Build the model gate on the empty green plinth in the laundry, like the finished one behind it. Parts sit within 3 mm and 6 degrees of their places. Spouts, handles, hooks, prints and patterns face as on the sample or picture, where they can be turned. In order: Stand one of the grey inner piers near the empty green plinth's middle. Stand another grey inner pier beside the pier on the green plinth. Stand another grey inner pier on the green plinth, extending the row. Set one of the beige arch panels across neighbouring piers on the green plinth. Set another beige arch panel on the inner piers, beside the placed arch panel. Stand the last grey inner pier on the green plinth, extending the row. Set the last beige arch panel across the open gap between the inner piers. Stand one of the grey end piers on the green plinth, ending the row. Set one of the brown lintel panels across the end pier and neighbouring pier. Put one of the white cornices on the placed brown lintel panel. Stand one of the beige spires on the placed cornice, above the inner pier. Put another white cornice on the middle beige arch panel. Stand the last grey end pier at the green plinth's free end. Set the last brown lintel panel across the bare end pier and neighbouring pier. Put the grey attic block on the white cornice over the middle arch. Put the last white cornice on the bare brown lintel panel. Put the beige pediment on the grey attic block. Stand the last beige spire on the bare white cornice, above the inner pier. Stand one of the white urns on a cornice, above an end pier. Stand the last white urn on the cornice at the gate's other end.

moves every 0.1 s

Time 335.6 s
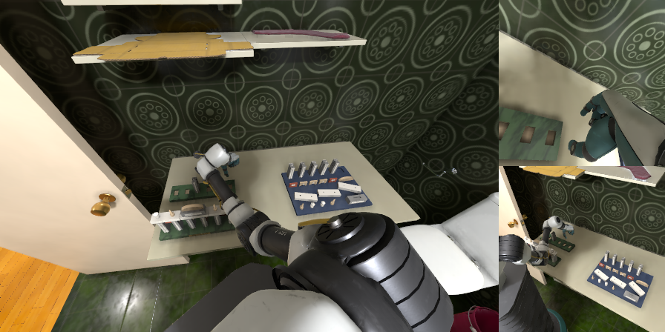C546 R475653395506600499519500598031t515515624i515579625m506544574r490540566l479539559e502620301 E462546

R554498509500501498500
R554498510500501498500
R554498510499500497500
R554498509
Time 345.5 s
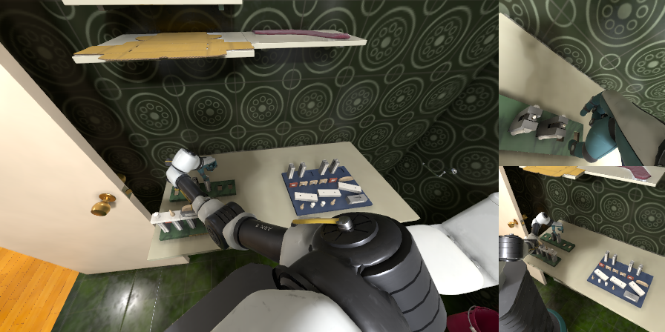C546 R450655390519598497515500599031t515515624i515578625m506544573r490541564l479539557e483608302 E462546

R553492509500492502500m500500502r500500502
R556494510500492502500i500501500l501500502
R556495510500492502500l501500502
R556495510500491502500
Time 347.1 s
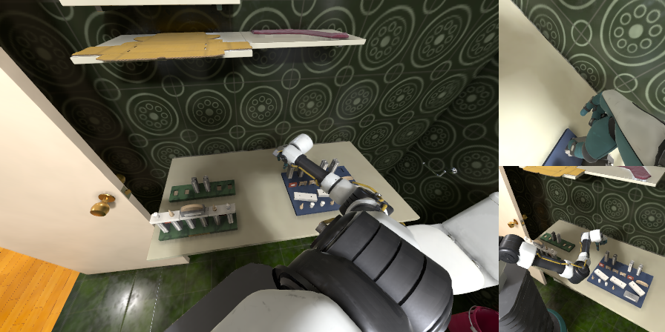C546 R543654408505600500466501594031t515515624i515579625m506544574r490541566l479539560e575602309 E462546

R556502510500492503500
R555503510500492502500
R551504510500493502500
R545507508500494502500
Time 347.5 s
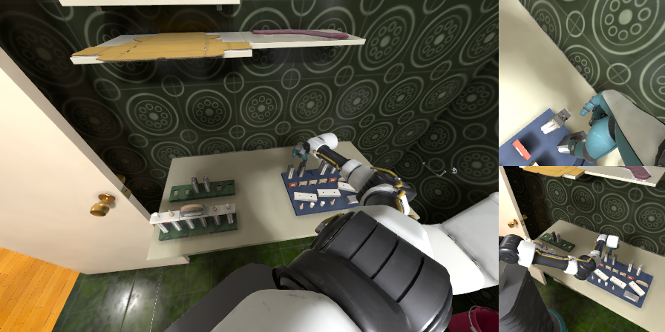C546 R566657413501600500456500590031t515515624i515579625m506544574r490541566l479539560e583589313 E462546

R529512504500496502500
R514515501500497501500
R502516499
R499514498
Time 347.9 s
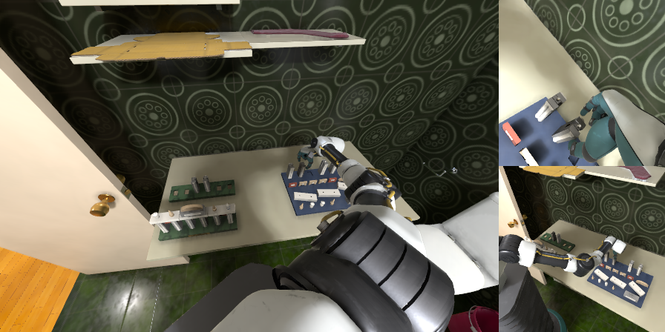C546 R572664414499600500453499588031t515515624i515579625m506544574r490541566l479539560e578592316 E462546

R498509497
hold
hold
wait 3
R499497498
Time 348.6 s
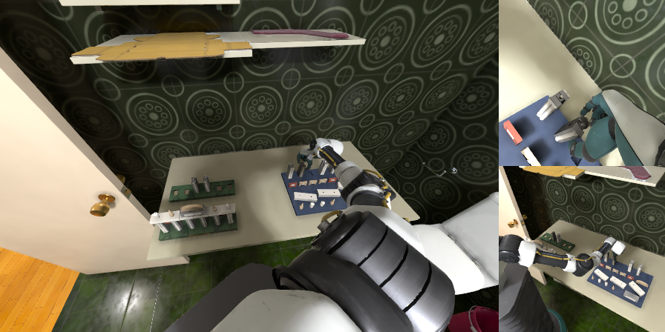C546 R572665414500600500453500588031t515515624i515579625m506544574r490541566l479539560e576594316 E462546

hold
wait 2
R498498498500501500500t500505500i500495500
R498499498
R498500498i500495500
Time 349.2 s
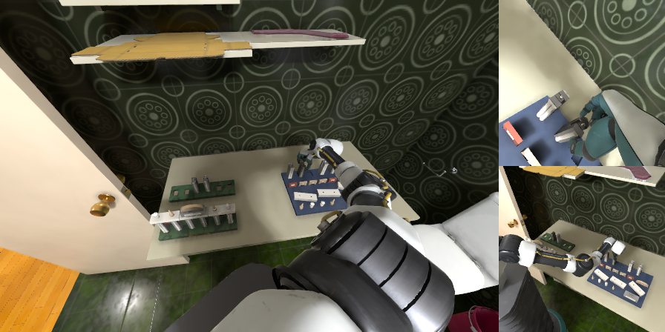C546 R572666414500600500454500589026t516518624i515575625m506544574r490541566l479539560e576594316 E462546

Rt500504500i500496500
Ri500496500
Rt499503500i499496500
Rt499498500i499499500
Rt500505499i500495499m500500499l500500499
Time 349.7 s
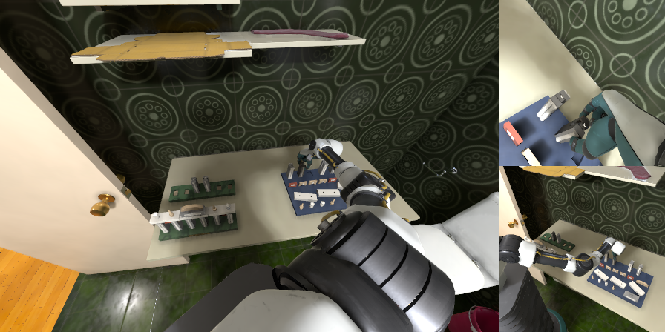C546 R572666414500600500454500589022t515521624i515571625m506544574r490541566l479539560e576594316 E462546

Rt501509498i502491498m500500497r500500497l500500497
R499497498t501509499m500500497l501500497
R499493498t500509499i501491499m500500497r500500497
R499487498m500500497r500500497l501501497
R499480499t501510498i501490498m500500497
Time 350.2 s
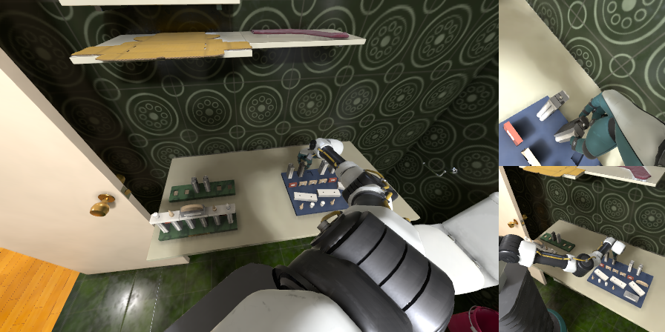C546 R572665413500600500454500589020t515522624i515570625m507544570r490540563l480539557e577593315 E462546

R499473498t501511498i501488497m500500497r500500497l500500498
R497460498t501513498i501487497m500500497r499500497l500500498
R493449499t501515497i502485496m500500497l500500498
R483445500t502518496i503483496m500500497r500501498l500501498
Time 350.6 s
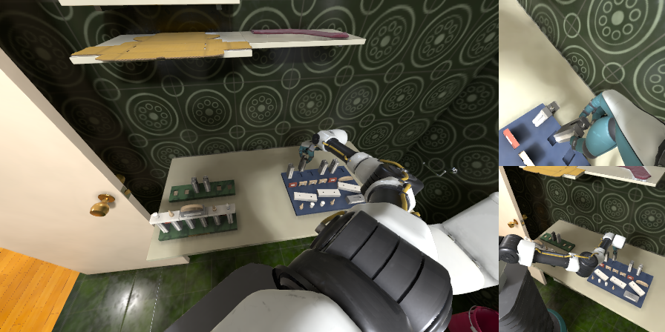C546 R570650414500600501454499589019t515523624i515569625m507544566r490540559l479540553e586581314 E462546

R474449500t502520495i503481495r500501498
R461462502t502522494i503479494m500501498l500501499
R452476502r500501499
R445488500l500501499
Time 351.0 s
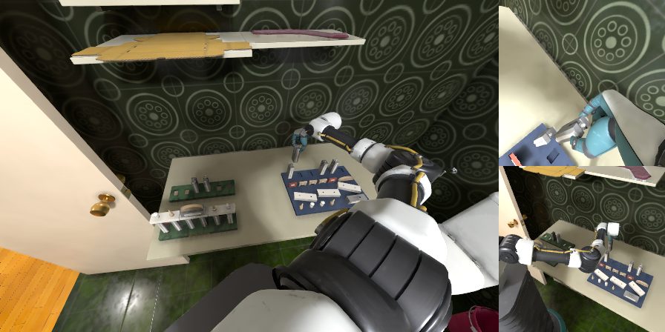C546 R558635415500600500454500589019t515523624i516569625m507545563r490541557l479541552e587576316 E462546

R443493498r500501499
R442496495
R443497491
R444498488
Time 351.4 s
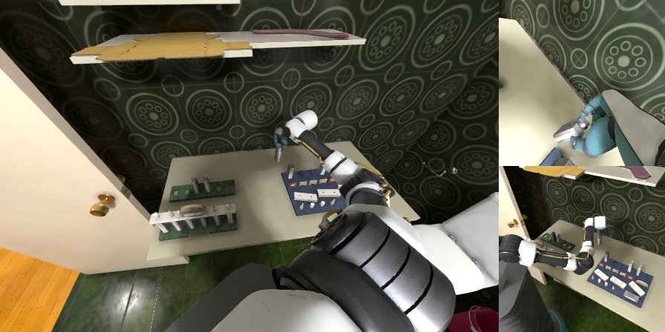C546 R532633414500600500454500589019t515523624i516569625m507545563r490542556l478542551e574594318 E462546

R444498487
R443497486
R444497485
R445497484
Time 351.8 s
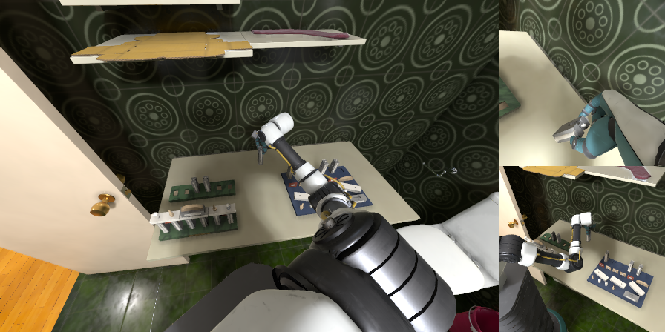C546 R509633409500600500454499589019t515523624i516569625m507545563r490542556l478542551e554608318 E462546

R445497484
R445497483
R446497483
R445497482
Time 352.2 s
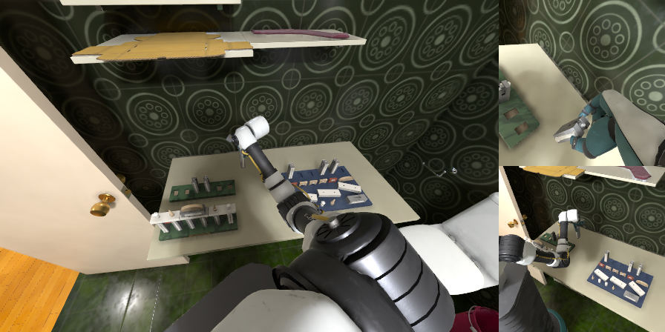C546 R486632402500600500454500589019t515523624i516569625m507545563r490542556l478542551e530616315 E462546

R445497482
R445497482
R446497483
R446497484
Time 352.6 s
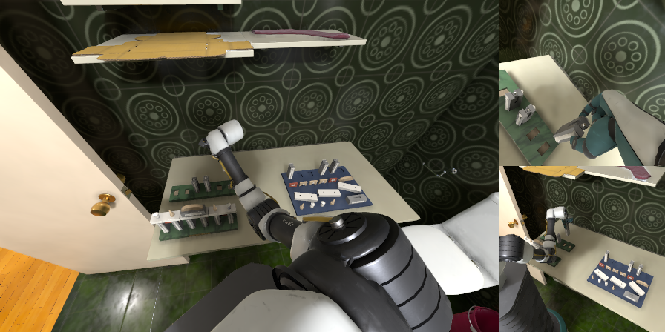C546 R463632396500600500454500589019t515523624i516569625m507545563r490542556l478542551e507617309 E462546

R445497484
R445497484
R445497484
R445497485
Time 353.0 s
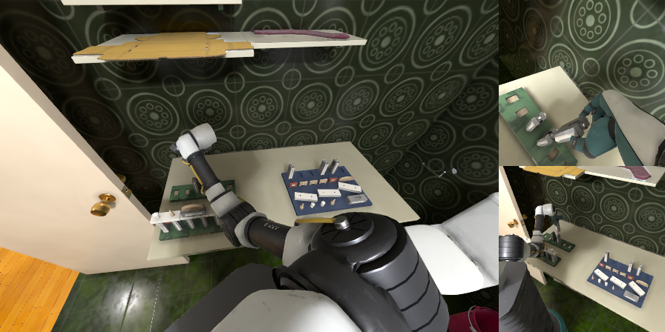C546 R441632390500600500454500589019t515523624i516569625m507545563r490542556l478542551e489611304 E462546

R446499486t503522494r499501500
R452507489
R459517491
R470528493
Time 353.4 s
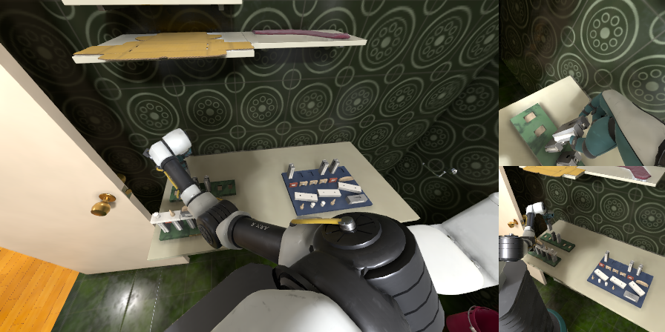C546 R420635386500600500454500589019t516523624i516569625m507545563r490543556l478542551e477604301 E462546

R479537494
R487545496
R492547497
R497538498
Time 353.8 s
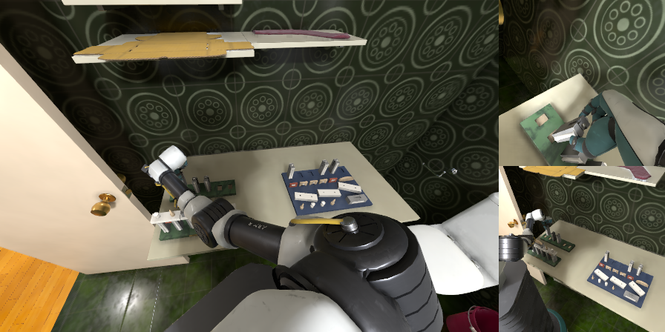C546 R413654384500600500454500589019t516523624i516569625m507545563r490543556l478542551e476602301 E462546

R500524499
R501510499
hold
hold
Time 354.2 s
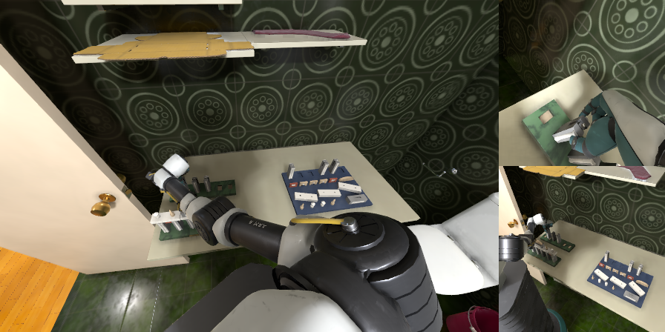C546 R413661384500600500454500589019t516523624i516569625m507545563r490543556l478542551e476601302 E462546

hold
hold
R500498499
hold
R501498499
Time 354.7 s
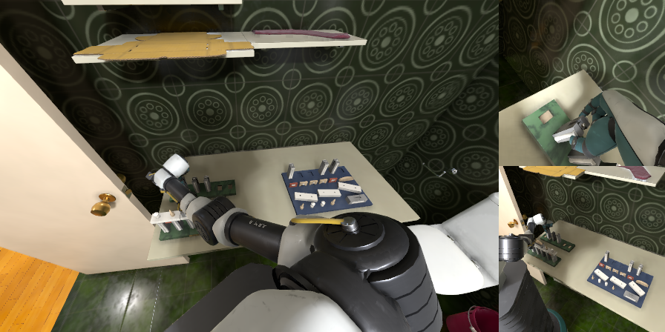C546 R413661384500600500454500589019t516523624i516569625m507545563r490543556l478542551e476601302 E462546

hold
hold
hold
R500498499
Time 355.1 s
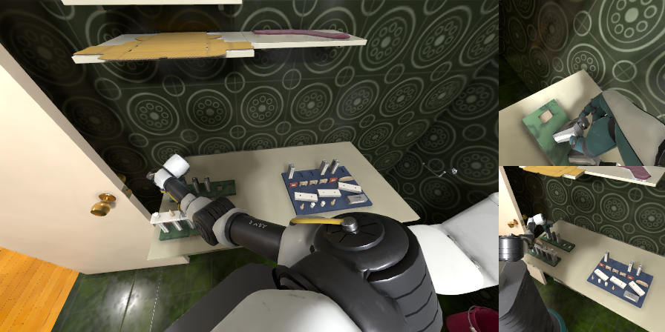C546 R413661384500600500454500589019t516523624i516569625m507545563r490543556l478542551e476601302 E462546

hold
R501498500
R501499499500499500500
R501499499
R500499499
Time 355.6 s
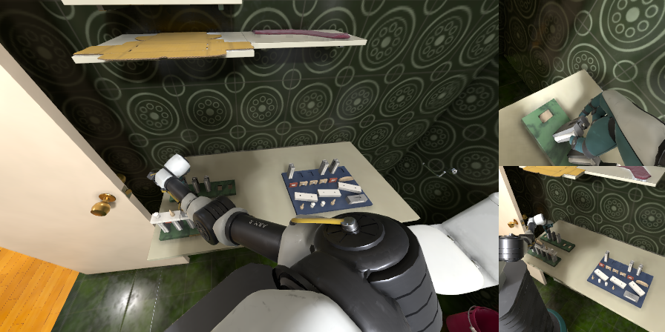C546 R414662384500600500453500588019t516523624i516569625m507545563r490543556l478542551e476601302 E462546

R500500499
R500501499
hold
R500499498
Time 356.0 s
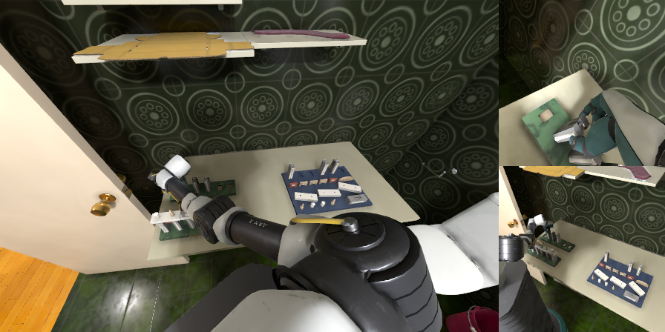C546 R414663385500600500453500588019t516523624i516569625m507545563r490543556l478542551e476601303 E462546

hold
R500498498
hold
R500500499
R500503499t502516496i502484496
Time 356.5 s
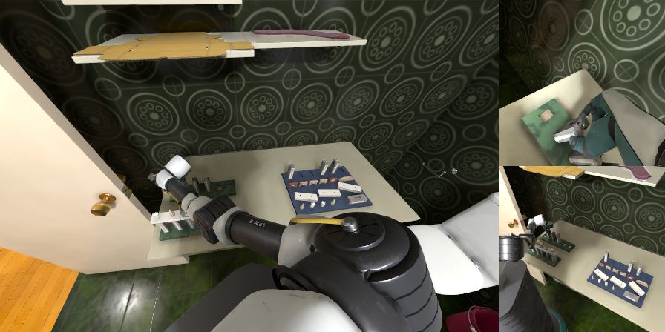C546 R414663385500600500453500588019t516523624i516569625m507545563r490543556l478542551e476601303 E462546

R500503499t500506499i500494499
Rt500499500i500501500
R501498498t500497500i500503500
R501496498t500496500i500505500
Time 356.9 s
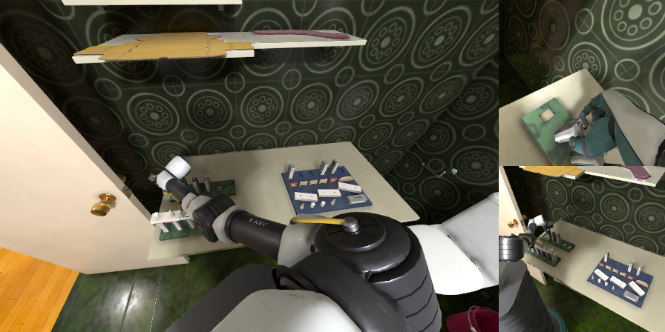C546 R414664385500600500453500588022t516521624i516571626m507545563r490543556l478542551e476600303 E462546

R500489499t499494500i500507500m500499505r500498503l500499504
R500482499t499496500i500505500m500499506r501497504l500499503
R505480498i500502500m500500506r500500505l501498506
R512482498m500500506r500500503l500500503
